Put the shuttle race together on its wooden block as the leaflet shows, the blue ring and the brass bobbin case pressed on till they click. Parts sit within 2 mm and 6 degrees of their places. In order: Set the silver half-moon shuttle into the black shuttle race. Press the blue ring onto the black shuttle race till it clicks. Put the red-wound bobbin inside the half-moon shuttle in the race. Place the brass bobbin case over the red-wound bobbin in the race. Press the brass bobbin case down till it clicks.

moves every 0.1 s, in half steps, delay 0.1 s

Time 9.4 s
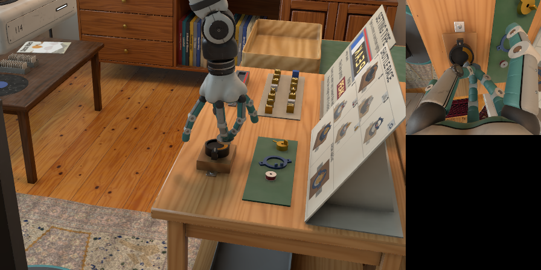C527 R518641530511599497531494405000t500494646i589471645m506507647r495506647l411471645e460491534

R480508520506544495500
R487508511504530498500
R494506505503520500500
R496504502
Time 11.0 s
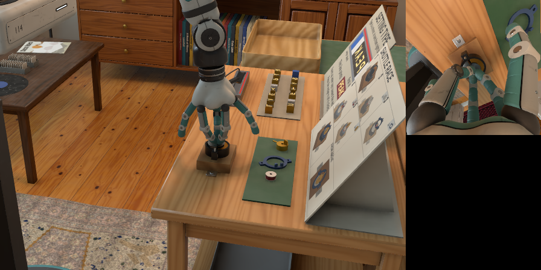C527 R514647534511599497489498401000t500494646i589471645m506507647r495506647l411471645e462494537

R497504498501500506500
R500506497502500511500
R501506498502500514500
R501504498503500512500
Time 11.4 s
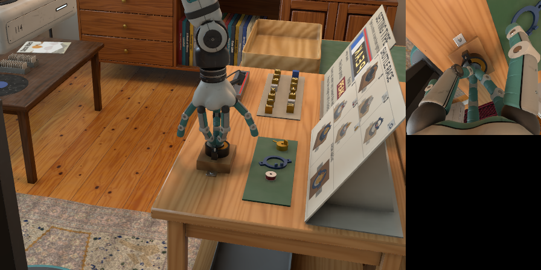C527 R514648534506600498489498401000t500493646i589471645m506507647r495506647l411471645e463496537

R500504497503500510500
R500504497
R501504498500500503500
R500504500502500504500t501506496m492489492r506492494
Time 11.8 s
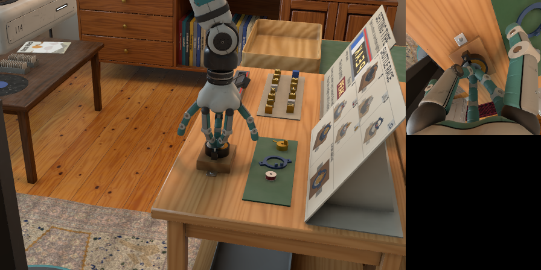C527 R514649534499600499489499401000t500493646i589471645m506507647r495506647l411471645e464498536

R498504499
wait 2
Rt501505497m495492494r504494495
Rt500502499m498497498r501498499
Rt500499500m500501500r500501500
